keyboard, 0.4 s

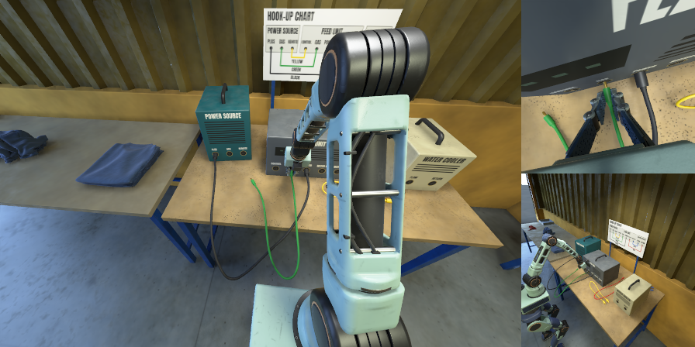R 147 591 572, 2 93 36, 100 0 -7, 15. Base. Camera 662, 0 72 69, 100 0 0

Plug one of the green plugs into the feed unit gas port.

> r1 w2 x14
